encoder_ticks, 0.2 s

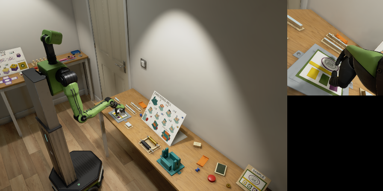R joints -3 7 99 -59 11, 473 -209 31, 1 0 -100, 99 -15 1, 10, tips 18 29 106, 18 64 107, 7 43 73, -10 40 65. Torso joints 818. Base. Camera -531 -1608 1390, 57 60 -56, 72 -69 -2
2012,2125,3180,1374,2176,10,18,29,106,18,64,107,7,43,73,-10,40,65,818,0,0,2048

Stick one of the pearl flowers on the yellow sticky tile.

2103,2104,3090,1377,2165,9,18,30,106,18,62,107,6,43,73,-10,40,64,818,0,0,2048
